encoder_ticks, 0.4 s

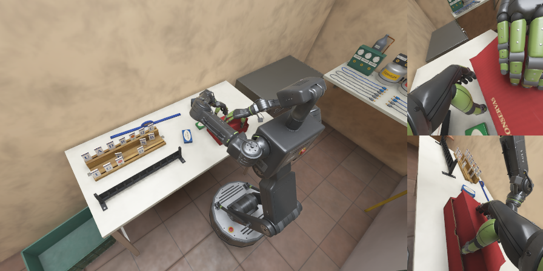R joints 52 44 -69 136 41 -61 33, 353 -17 111, 12 18 -98, 56 80 21, 96, tips 15 -10 124, 20 105 124, 4 106 125, -12 107 122, -28 104 102. L joints 94 11 -122 64 -26 53 118, 486 -23 64, -27 0 -96, -1 100 0, 72, tips 15 -3 124, 22 -89 126, 4 -90 125, -12 -90 122, -27 -91 109. Torso joints 454. Base. Camera -223 704 1087, 48 -40 -78, -56 -82 8
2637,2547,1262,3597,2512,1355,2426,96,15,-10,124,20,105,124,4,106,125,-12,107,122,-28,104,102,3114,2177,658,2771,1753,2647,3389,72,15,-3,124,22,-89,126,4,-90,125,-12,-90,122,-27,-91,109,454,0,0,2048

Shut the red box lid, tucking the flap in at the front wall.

2692,2457,1220,3567,2553,1179,2471,96,10,-9,124,21,102,125,4,107,125,-13,106,122,-28,104,102,3115,2176,657,2774,1755,2648,3389,74,15,-3,124,23,-94,125,5,-90,125,-12,-91,122,-27,-92,109,453,0,0,2048
